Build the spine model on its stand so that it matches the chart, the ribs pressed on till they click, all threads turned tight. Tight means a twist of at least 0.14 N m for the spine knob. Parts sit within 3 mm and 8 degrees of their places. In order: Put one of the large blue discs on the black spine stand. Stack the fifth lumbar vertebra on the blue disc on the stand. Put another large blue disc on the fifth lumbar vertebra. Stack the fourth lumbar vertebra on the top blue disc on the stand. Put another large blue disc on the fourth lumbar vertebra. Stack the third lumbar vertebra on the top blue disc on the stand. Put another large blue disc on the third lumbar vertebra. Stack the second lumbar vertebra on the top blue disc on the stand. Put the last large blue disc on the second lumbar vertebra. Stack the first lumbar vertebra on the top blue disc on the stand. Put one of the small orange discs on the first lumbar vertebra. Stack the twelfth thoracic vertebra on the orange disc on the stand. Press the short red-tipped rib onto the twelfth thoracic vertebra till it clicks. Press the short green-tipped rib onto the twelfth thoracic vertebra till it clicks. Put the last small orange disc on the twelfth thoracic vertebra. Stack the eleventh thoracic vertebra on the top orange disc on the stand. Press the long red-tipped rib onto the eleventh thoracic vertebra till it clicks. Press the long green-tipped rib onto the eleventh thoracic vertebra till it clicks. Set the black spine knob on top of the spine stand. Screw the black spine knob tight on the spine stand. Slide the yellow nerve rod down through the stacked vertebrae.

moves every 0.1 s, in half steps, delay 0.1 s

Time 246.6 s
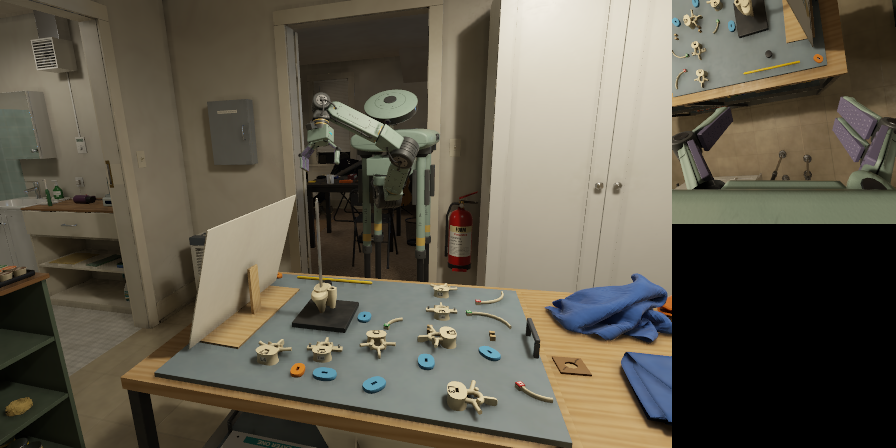C513 R488534601496589454411518542120e568526627

hold
hold
hold
hold
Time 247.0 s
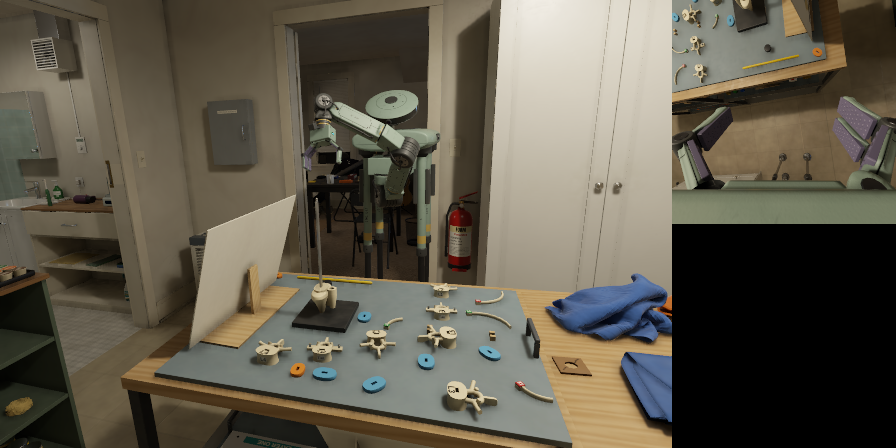C513 R489534602496589455411518543120e568526629

hold
hold
hold
B502500500
B511500500
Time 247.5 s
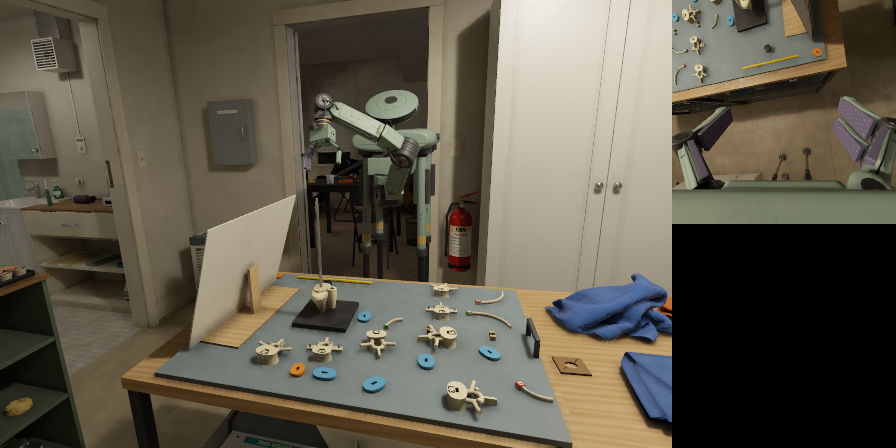C513 R489534602496589454411518543120e568526629

B526500501
B542500501
B553500501
B558500501
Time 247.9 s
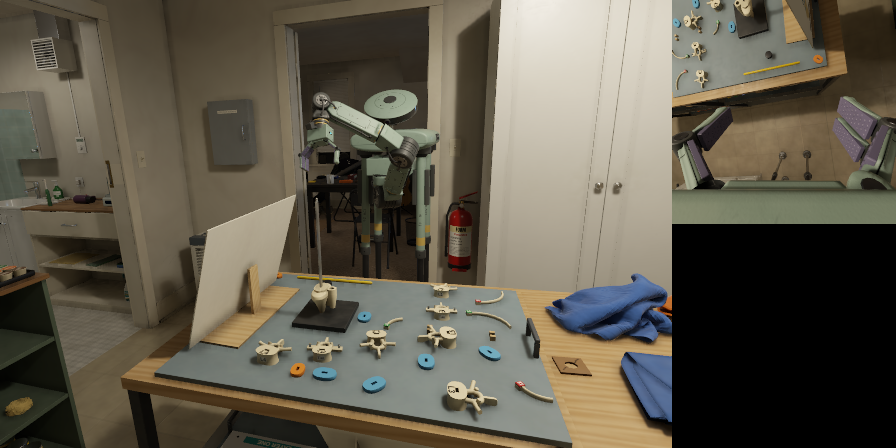C513 R486534594496589454411518542120e565526621

B559499501
B553499501
B542500501
B527500500
